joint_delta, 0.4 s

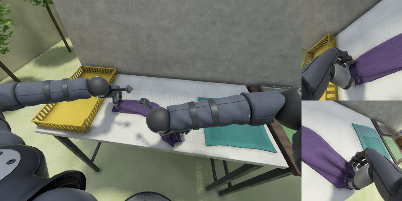R joints 91 0 -107 109 62 -103 141, 419 40 34, 0 0 -100, 86 -52 0, 42, tips 15 18 124, 21 75 126, 4 75 125, -13 76 122, -27 78 109. L joints 64 77 -79 125 40 -72 79, 475 346 37, 0 0 -100, -93 -36 0, 42, tips 15 -18 124, 21 -76 125, 4 -76 125, -12 -76 121, -28 -78 109. Torso joints 619. Base. Camera 124 30 530, 63 25 -74, 36 -93 0

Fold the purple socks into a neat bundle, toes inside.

R561597526564519517425499t500499500i500501500m500500500r500500500l500500500 L538513528504607576290501t500500500i500500500m500500500r500500500l500500500 B500500500
